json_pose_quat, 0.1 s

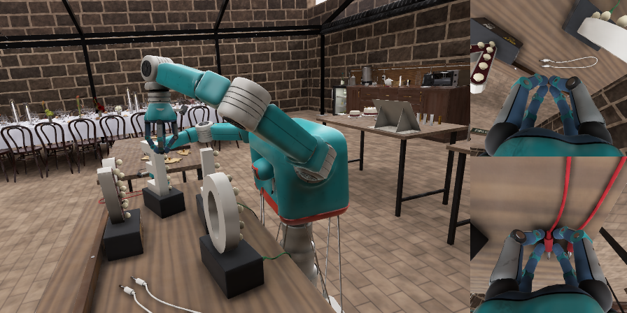R 544 -424 14, -12 -2 -99, -58 -81 8, 22, tips 0 -18 123, 19 0 123, 0 18 123, -17 0 123. L 475 202 362, 8 8 -99, -100 6 -8, 7, tips 0 10 123, 11 0 123, 0 -10 123, -11 0 123. Base. Camera 420 1020 546, -17 -95 -27, -98 20 -8
{"right": {"position": [0.544, -0.424, 0.014], "rotation": [0.027, 0.949, -0.308, -0.054], "gripper": 0.022, "thumb": [0.000, -0.018, 0.123], "index": [0.019, 0.000, 0.123], "middle": [0.000, 0.018, 0.123], "ring": [-0.017, 0.000, 0.123]}, "left": {"position": [0.475, 0.202, 0.362], "rotation": [0.059, -0.686, 0.725, 0.001], "gripper": 0.007, "thumb": [0.000, 0.010, 0.123], "index": [0.011, 0.000, 0.123], "middle": [0.000, -0.010, 0.123], "ring": [-0.011, 0.000, 0.123]}, "base": [0.000, 0.000, 0.000]}

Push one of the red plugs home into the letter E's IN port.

{"right": {"position": [0.543, -0.425, 0.012], "rotation": [0.028, 0.949, -0.308, -0.056], "gripper": 0.003, "thumb": [0.000, -0.012, 0.123], "index": [0.013, 0.000, 0.123], "middle": [0.000, 0.014, 0.124], "ring": [-0.014, 0.000, 0.123]}, "left": {"gripper": 0.008, "index": [0.011, 0.000, 0.124], "ring": [-0.010, 0.000, 0.123]}, "base": [0.000, 0.000, -0.001]}
